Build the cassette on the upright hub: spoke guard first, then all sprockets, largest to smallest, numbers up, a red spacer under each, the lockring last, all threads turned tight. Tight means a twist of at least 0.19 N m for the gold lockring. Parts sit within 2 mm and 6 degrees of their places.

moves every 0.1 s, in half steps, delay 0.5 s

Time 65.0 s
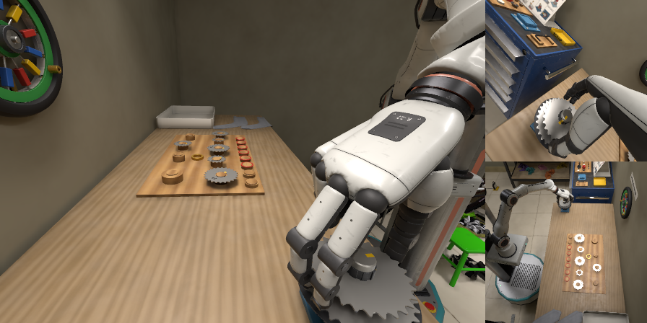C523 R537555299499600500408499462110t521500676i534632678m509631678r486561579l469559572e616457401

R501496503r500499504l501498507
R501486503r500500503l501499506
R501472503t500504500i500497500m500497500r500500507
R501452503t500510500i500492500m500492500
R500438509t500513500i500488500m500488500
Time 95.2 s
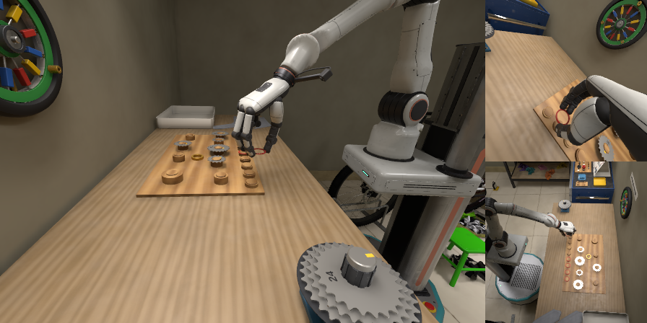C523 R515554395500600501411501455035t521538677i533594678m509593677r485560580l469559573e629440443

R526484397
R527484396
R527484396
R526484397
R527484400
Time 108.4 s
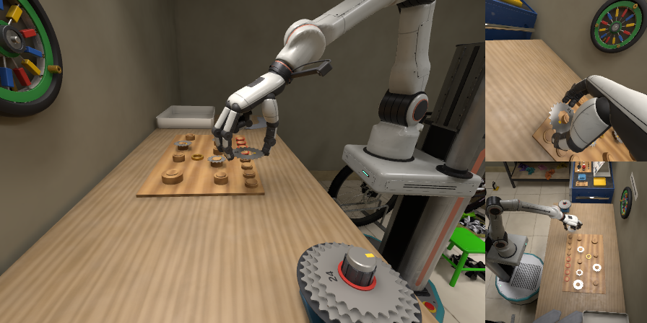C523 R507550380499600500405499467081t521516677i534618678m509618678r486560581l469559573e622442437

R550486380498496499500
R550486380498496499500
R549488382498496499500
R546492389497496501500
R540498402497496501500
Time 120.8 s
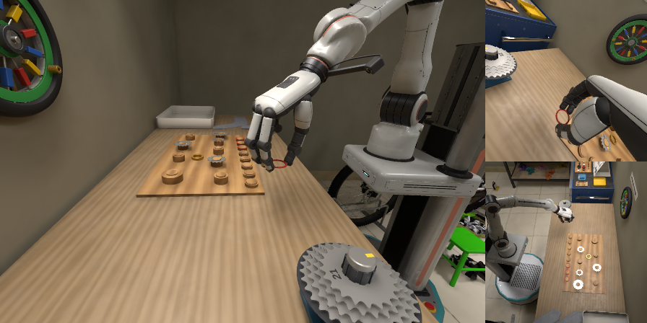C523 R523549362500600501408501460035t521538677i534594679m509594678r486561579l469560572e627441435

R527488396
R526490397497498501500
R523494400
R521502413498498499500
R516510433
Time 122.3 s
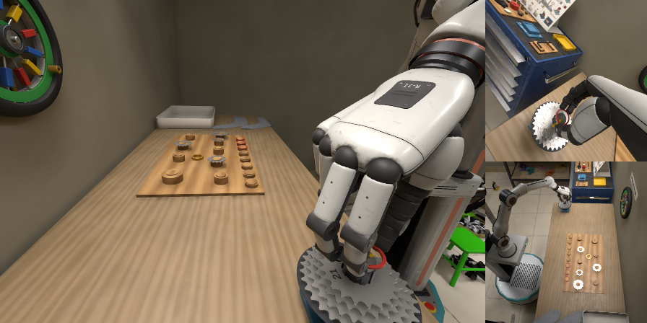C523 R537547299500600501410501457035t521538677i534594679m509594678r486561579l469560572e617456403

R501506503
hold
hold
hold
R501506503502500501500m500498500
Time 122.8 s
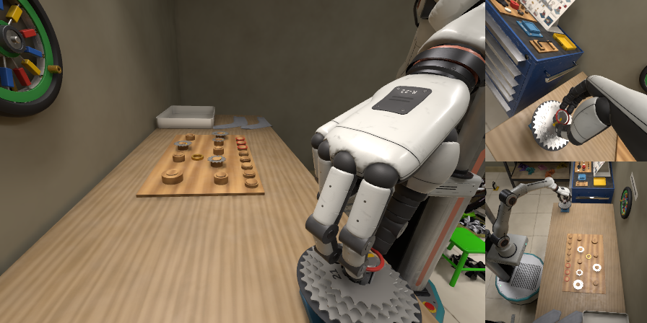C523 R537549299500600501410500457035t521537677i534594678m509594678r486561579l469560572e617455403

R501514503t500507499i500496499
R501512503t500502500i500499500m500499500
R501504503t500499500i500501500m500500499
Rt500499500m500501499
R502498501t500498500i500502500m500502500
Rt500498500i500502500m500503500
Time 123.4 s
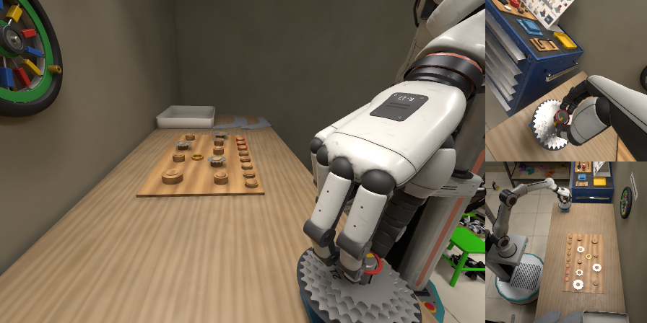C523 R537551300500600501410500457035t522537677i534594678m508593677r486561579l469560572e616456403

Rt500495500i500506500m500506501r500499502l500499502
Rt500490500i500511500m500512501
Rt500486500i500515500m500516501r500497508l501497507
Rt500483500i500517500m500518500r500498506l502496506
Ri500513500m500513500l501498507
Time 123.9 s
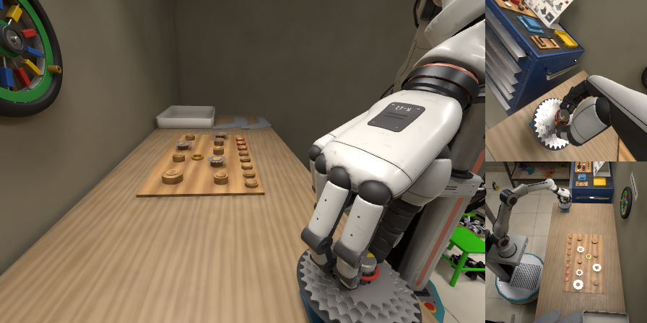C523 R537553300500600501410501457039t522535677i534596678m508595677r486561579l469560572e616456402

R501490503t500493500r500500503l501499506
R501476503r500500503l500501504
R500458509r500500503l501500503
R497444516r500500503
R487450547r500500503
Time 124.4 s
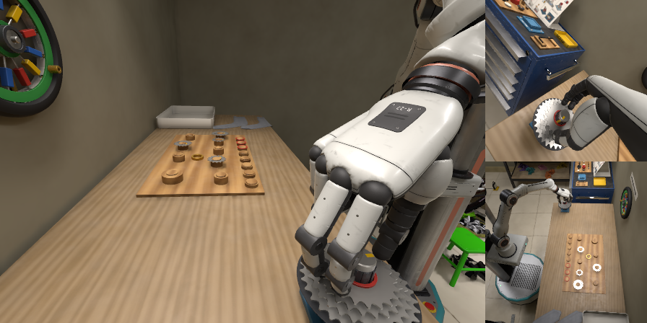C523 R537553299500600501410501457071t522520677i534613678m508613678r486558586l469556578e616456402

R474472587500498500500
R468494615r500499502
R462504626500498500500
R461508630500498500500
R462510632500498500500
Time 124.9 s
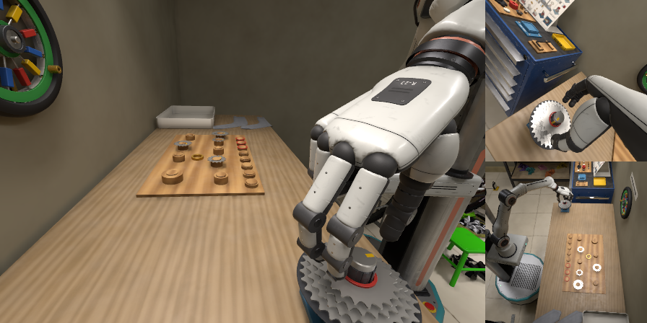C523 R537545301500600501410500457086t522513677i534620678m508620678r486558591l470555585e617454405

R463508629500498500500
R462510628503498499500
R460510631503496499500
R462510632
R462510632502498501500
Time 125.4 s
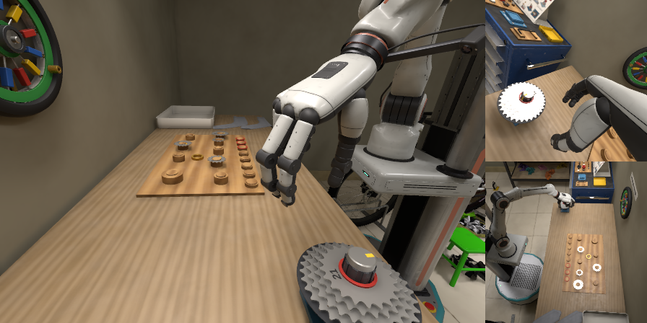C523 R528543330500600500411500455086t522513677i534620678m508620678r486557594l470555585e621445423

R462510631502498501500
R462510628502496501500
R462510632
R462512632502498501500
R462512631502496501500
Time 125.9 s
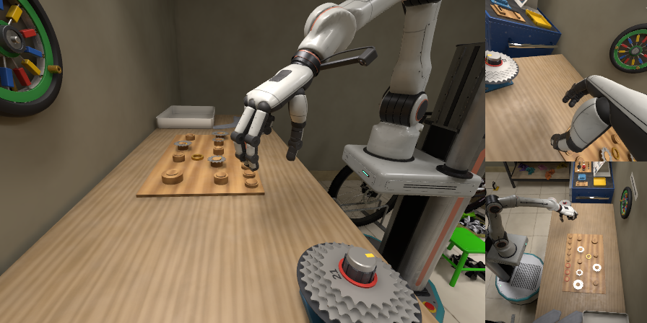C523 R517546366500600500412500452086t522513677i534620678m508620678r486557594l470555585e625441436

R463512633
R462510631502496501500
R462510631
R462512631502498501500
R462512632502498501500
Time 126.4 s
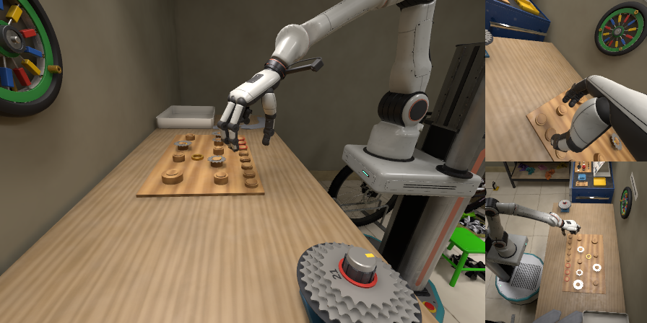C523 R507549400500600499413499450086t522513677i534620678m508620678r486557594l470555585e625441443

R462510631503496499500
R464510627
R462510631502498501500
R464510627
R463510629502498501500
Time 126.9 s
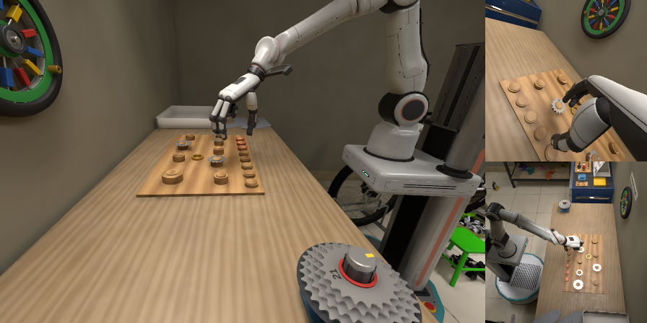C523 R497552436499600498415498447086t522513677i534620678m508620678r486557594l470555585e615444450

R466514623502498501500
R468516613502498501500
R473522594502498501500
R480530570
R489534541
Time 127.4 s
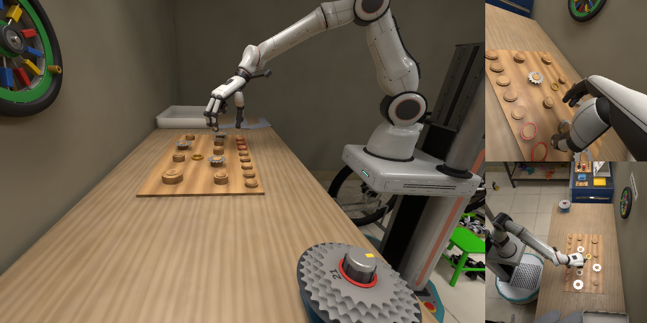C523 R486555472500600498417499445086t522513677i534620678m508620678r486557594l470555585e601452463

R496528518501500503500
R499518502
R501506498502500501500
hold
hold
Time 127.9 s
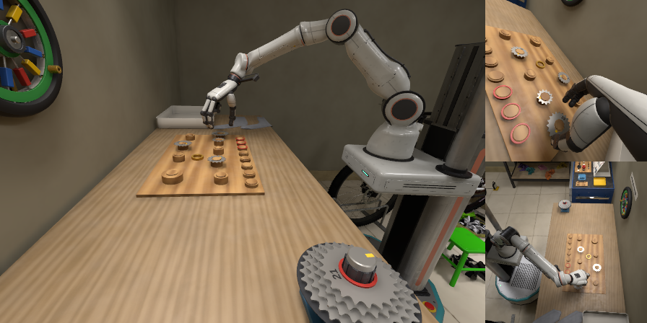C523 R478562500500600498418499443086t522513677i534620678m508620678r486557594l470555585e589465478

hold
hold
hold
R503498495
hold
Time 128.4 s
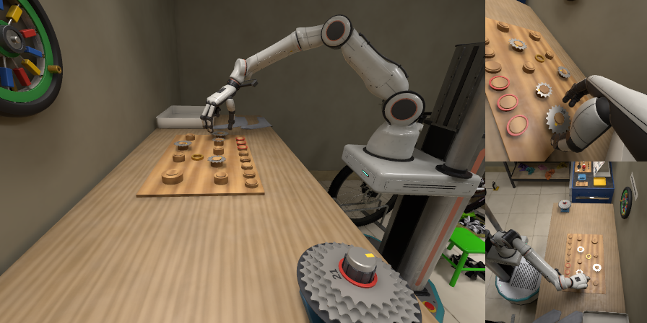C523 R477566503499600498418499443086t522513677i534620678m508620678r486557594l470555585e587467480

hold
hold
R503510499
R503520499
R503524499
R500516500
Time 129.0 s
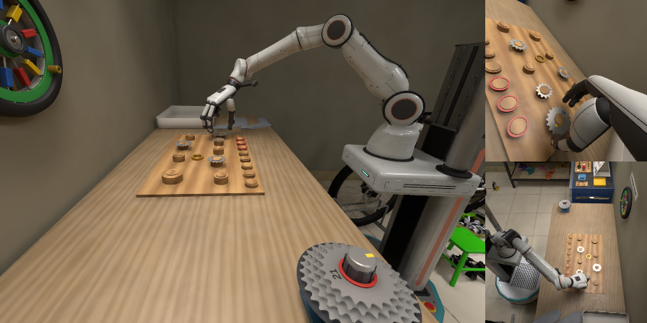C523 R477566502499600499418498443086t522513677i534620678m508620678r486557594l470555585e587467479

R500510500
R503504499
R503502499
hold
hold
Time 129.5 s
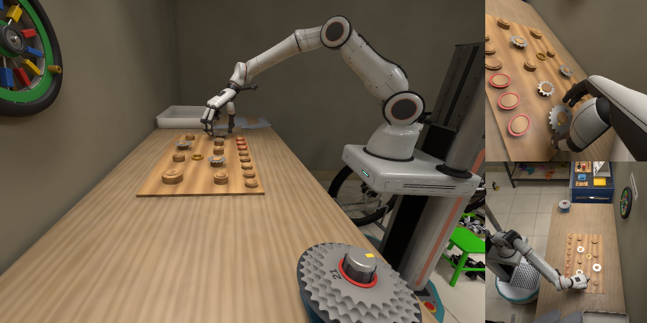C523 R477570502499600498418499443086t522513677i534620678m508620678r486557594l470555585e586468480

Rt500502500i500498500m501497500
Rt500504500i500496500m501495500
Ri500496500m500495500
Rt499504500i500495500m500494500
Rt499504500i500495500m500494500
Ri500495500m500494500
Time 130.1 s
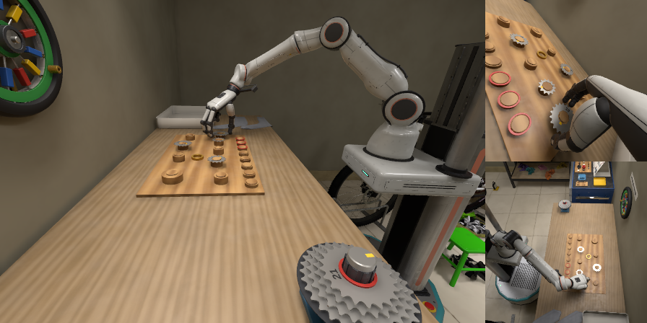C523 R477572502499600498418499443086t522513677i534620678m508620678r486557594l470555585e586469480

Rt500499500i500495500m500500499
Rt500502500i500499500m500498499r500500499l500500499
Rt501507500i499498500m500496499r500500496l500500497
Rt501507499l501500496
Rt501507499i499497499r500500496l501501496
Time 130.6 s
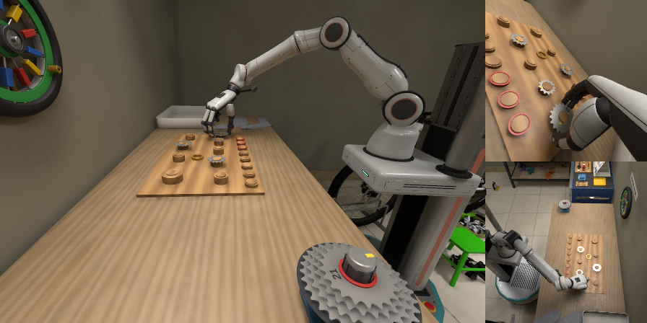C523 R477572502499600498418498443074t521517677i534613678m509613679r486557594l470555585e586469480

Rr500500496l501501496
Rm500495499r500500496
Rt500505500i500497500r500501496l500501497
Rr499501496l500501497
R503494499
R503484499t500506500r499501497l500501497
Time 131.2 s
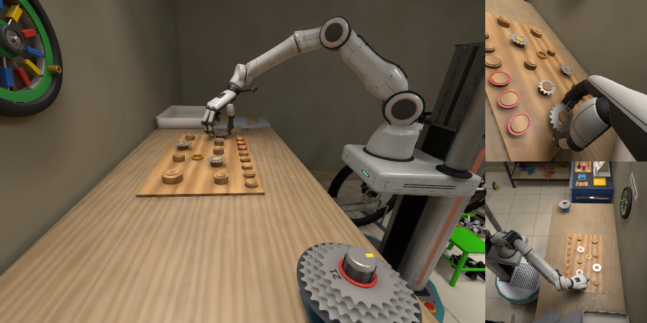C523 R477572502499600498418499443073t521518677i533613678m509612678r486557590l470556581e586469480

R504470497
R506450487
R509438471500502500500r500502499
R519442441500504500500
R530456408500504500500
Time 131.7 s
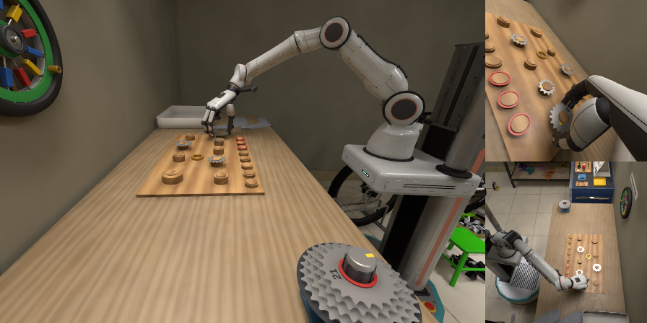C523 R477571502499600498418499443073t521518677i534613678m509612678r486557584l470558576e586469480

R536470382500506500500
R539482375500506500500
R541488371500504500500
R541488371498504499500
R541488371498506499500
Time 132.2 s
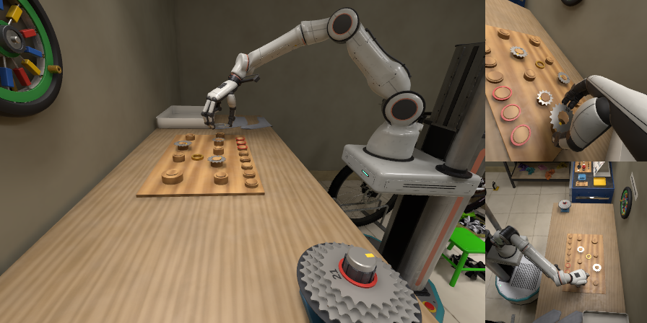C523 R479560495499600498417498444073t521518677i534612678m509612678r486559581l469558574e591461475

R540488373498506499500
R541486371498506499500
R541486371498506499500
R540488373500506500500
R541488371498506499500
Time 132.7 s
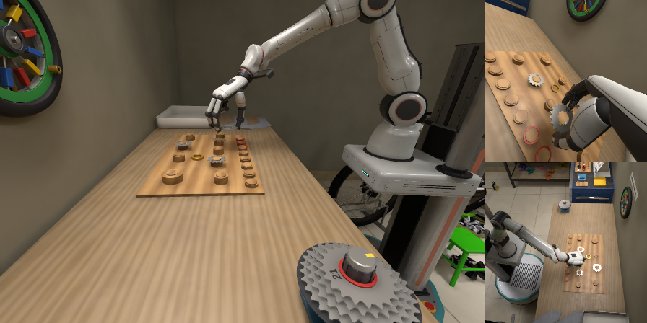C523 R489555461498600499414498449073t521518677i534612678m509612678r486560581l469558574e606448458

R541486371498506499500
R542486369497506501500
R541488376497506501500
R540488377498506499500
R540488379498506499500
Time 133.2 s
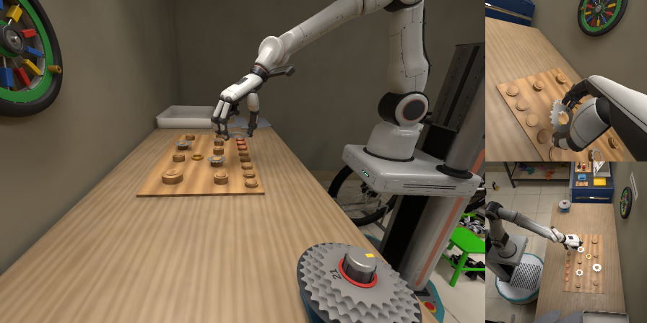C523 R500552426499600500411499455073t521518677i534612678m509612678r486560581l469558574e620442447

R540488377496506498500
R540488377496506498500
R539488377497506501500
R540488373497506501500
R543488372498506499500
